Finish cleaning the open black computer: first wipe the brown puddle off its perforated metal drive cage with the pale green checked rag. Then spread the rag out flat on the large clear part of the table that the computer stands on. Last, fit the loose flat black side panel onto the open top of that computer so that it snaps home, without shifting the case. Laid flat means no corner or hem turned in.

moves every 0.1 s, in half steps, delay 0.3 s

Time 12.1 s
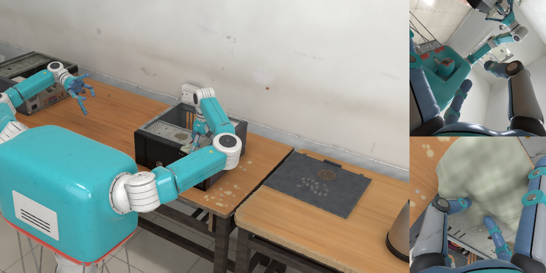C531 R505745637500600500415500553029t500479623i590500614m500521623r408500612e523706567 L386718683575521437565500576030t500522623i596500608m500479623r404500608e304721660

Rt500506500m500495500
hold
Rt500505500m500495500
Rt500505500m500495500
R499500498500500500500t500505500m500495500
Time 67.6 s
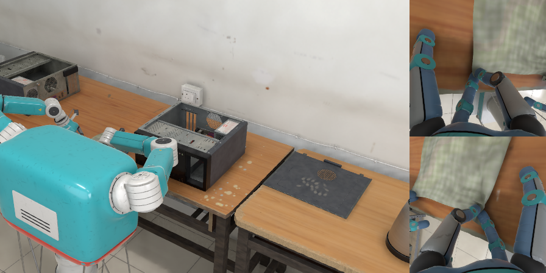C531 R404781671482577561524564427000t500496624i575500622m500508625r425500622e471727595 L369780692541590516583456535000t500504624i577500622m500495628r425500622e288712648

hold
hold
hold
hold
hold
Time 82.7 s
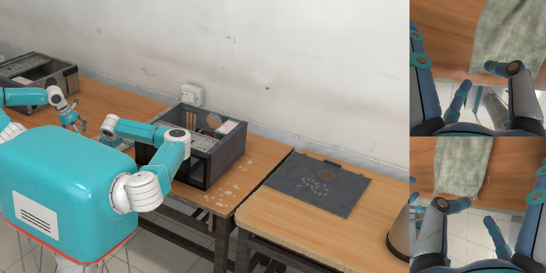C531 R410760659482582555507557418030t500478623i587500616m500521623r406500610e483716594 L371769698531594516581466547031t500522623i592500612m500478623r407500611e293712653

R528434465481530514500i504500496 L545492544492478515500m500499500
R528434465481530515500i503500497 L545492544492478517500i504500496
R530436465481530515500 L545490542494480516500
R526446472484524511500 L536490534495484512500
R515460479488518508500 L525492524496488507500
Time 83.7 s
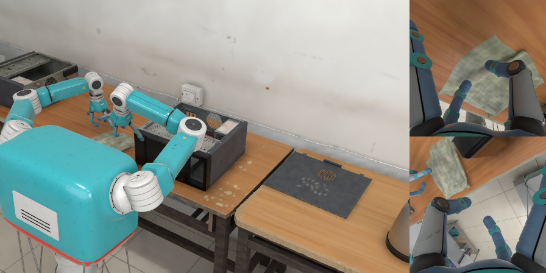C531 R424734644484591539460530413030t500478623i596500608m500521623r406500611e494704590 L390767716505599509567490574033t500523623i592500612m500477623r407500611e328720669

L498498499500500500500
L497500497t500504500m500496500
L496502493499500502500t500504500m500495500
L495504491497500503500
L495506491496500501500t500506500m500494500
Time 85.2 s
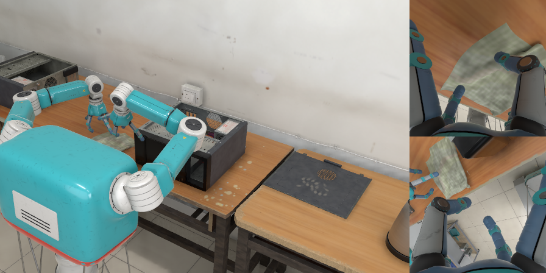C531 R424734644484591539460530413030t500478623i596500608m500521623r406500611e494704590 L388771711501600502567498574069t500542623i592500612m500459623r406500611e327721669

L498504494498500501500t500503500m500497500
L496504495t500507500m500492500r497500497
L496506495t500503500i504500497m500497500
L498506494t500507500m500493500
L498506494t500503500m500497500
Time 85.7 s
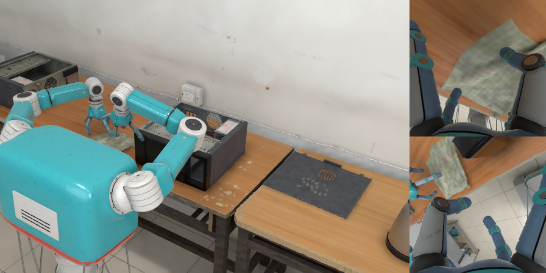C531 R424734644484591539460530413030t500478623i596500608m500521623r406500611e494704590 L387773710500600500567500574084t500549623i590500614m500452623r406500611e327722669

L496506495t500506500i503500497m500493500
L497506497t500502500i503500497m500498500
L499506496498500501500t500506500i503500497m500493500
L499506496t500502500m500498500
L499506496500500500500t500506500m500493500
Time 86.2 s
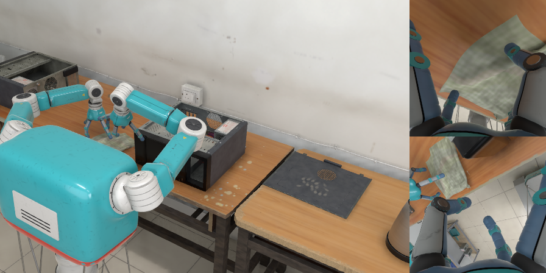C531 R423734644484591539460530413030t500478623i596500608m500521623r406500611e494704590 L387776709500600501567499574099t500556623i593500611m500444623r407500611e326723668

L499506496t500502500m500498500
L497506497t500507500m500493500
L496506495t500502500m500498500
L499504496t500505500m500494500
L499500498
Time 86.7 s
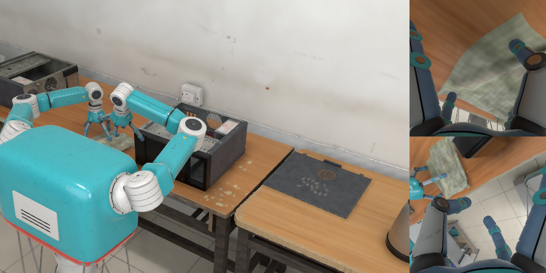C531 R424734644484591539460530413030t500478623i596500608m500521623r406500611e494704590 L387779708500600500567500574112t500563623i593500611m500438624r407500611e326724668

L499498498
hold
hold
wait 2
L499500498
L499502498
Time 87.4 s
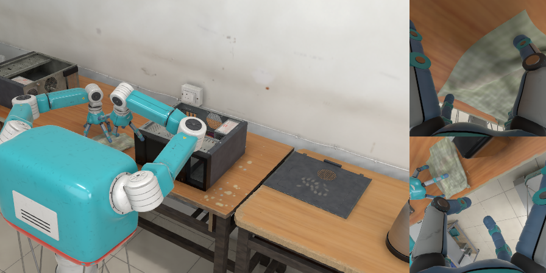C531 R424734644484591539460530413030t500478623i596500608m500521623r406500611e494704590 L386780708500600500567500574123t500568623i594500611m500432624r407500611e326725668

L499504498
L499506498
L499506498
L498506501
L498508501
L499508498
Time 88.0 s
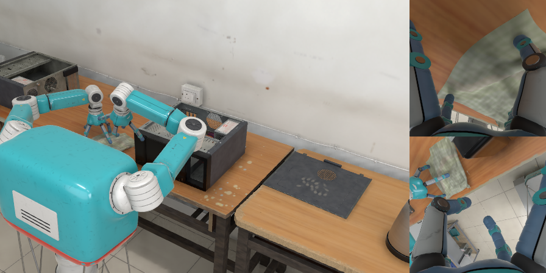C531 R424734644484591539460530413030t500478623i596500608m500521623r406500611e494704590 L386782708500600500567500574123t500568623i594500611m500432624r407500611e326726668

L499508498
L499496498
L499496498m500501500
hold
hold
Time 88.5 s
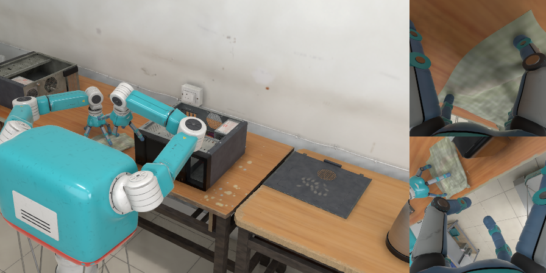C531 R423734644484591539460530413030t500478623i596500608m500521623r406500611e494704590 L386783708500600500567500574123t500568623i594500611m500431623r407500611e326726668

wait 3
L499498498
L499500498
L497502503
L493502506
L487500514
L483500519
L483502521m500501500
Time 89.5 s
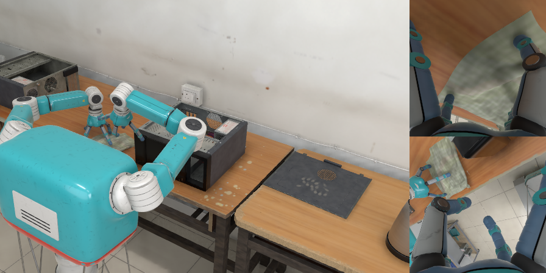C531 R424734644484591539460530413030t500478623i596500608m500521623r406500611e494704590 L386783709500600500568500574123t500568623i594500611m500432623r407500611e326726668

L483500521
L483500521
L483500521
L483500519
L483500519
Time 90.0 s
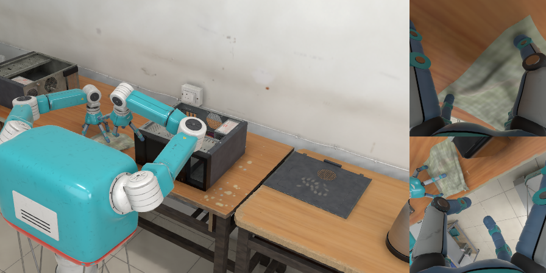C531 R424734644484591539460530413030t500478623i596500608m500521623r406500611e494704590 L382783714500600500568500574122t500568623i594500611m500432623r407500611e326726668

L484500517t500499500
L489500513
L494500508
hold
hold
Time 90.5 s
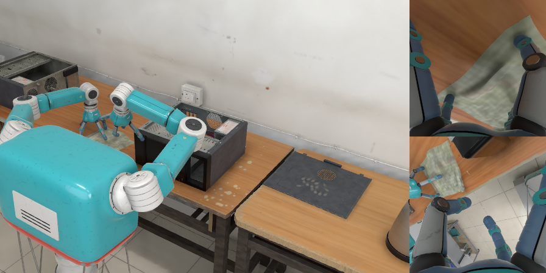C531 R424734644484591539460530413030t500478623i596500608m500521623r406500611e494704590 L379783719500600500568500574122t500568623i594500611m500432623r407500611e327726668

L498486499t500499500m500502500
L498472499500500500500t500498500m500501500
L499454496500504500500t500495501i502500498m500507502r498500498
L500448492500510500500t500492502i499500500m500512503r501500500
L503458481500526500500t500498500i503500498m500502500r497500497
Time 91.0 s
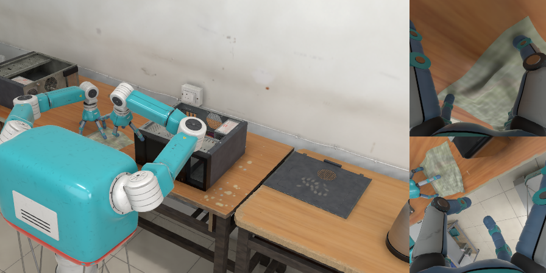C531 R424734644484591539460530413030t500478623i596500608m500521623r406500611e494704590 L378781719500600500568500574119t500566623i594500611m500434623r407500611e326724668

L506474469500546500500m500501500r496500497
L506486461500558500500t500502499m500497498
L507492457498566501500t500499500i503500497m500501500
L509496456498568501500t500494501i500500499m500509501r501500500
L509496456500568500500t500496499i502500498m500503499r499500499
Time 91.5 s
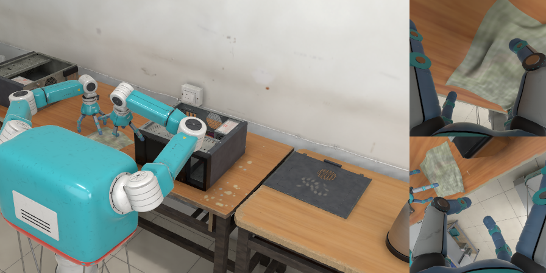C531 R424734644484591539460530413030t500478623i596500608m500521623r406500611e494704590 L380772713500600500588500548110t500562624i594500611m500439624r406500610e322720668

L508494454500568500500
L506494455498568501500t500498500m500501500r499500499
L508496454498568501500t500499500m500500499r499500499
L508496454498568501500m500504500r499500500
L508494454500568500500t500495500i501500499m500510500r503500502
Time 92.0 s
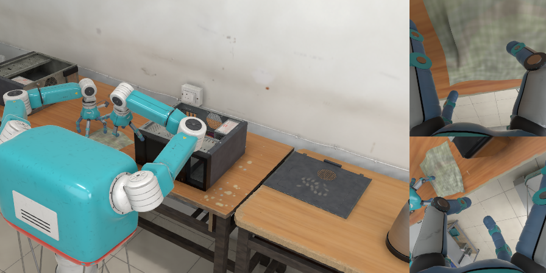C531 R423734644484591539460530413030t500478623i596500608m500521623r406500611e494704590 L382771701500600500599500484101t500558623i593500612m500443624r404500609e318719667

L509496456500566500500t500499500i503500497m500501500r501500500
L508506461498552501500t500495500i502500498m500506500r501500501
L505514465498536501500t500499500i502500498m500497500
L503518474500520500500
L502518483t500501500i504500496r497500497
